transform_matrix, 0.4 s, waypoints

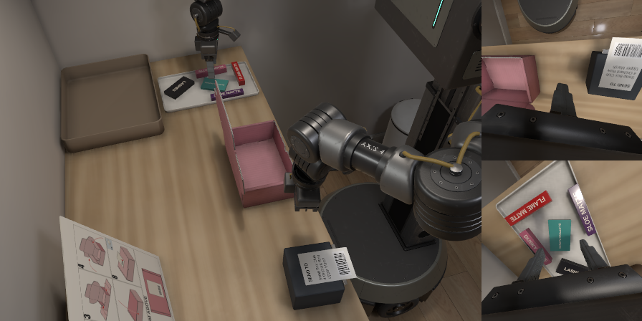R 550 -383 884, 0 0 -100, 25 97 0, 68. L 470 250 953, 0 -17 -99, 26 95 -16, 0. Camera 713 780 1770, -13 -64 -76, -97 24 -3
right matrix: -0.967 0.254 -0.004 0.550 0.254 0.967 -0.002 -0.383 0.003 -0.003 -1.000 0.884; gripper: 0.068
left matrix: -0.966 0.258 0.002 0.470 0.254 0.952 -0.170 0.250 -0.046 -0.164 -0.985 0.953; gripper: 0.000

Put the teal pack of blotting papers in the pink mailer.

right matrix: -0.899 0.439 -0.005 0.548 0.439 0.899 -0.001 -0.389 0.004 -0.003 -1.000 0.877
left matrix: -0.967 0.256 0.003 0.470 0.252 0.953 -0.169 0.250 -0.046 -0.163 -0.986 0.953
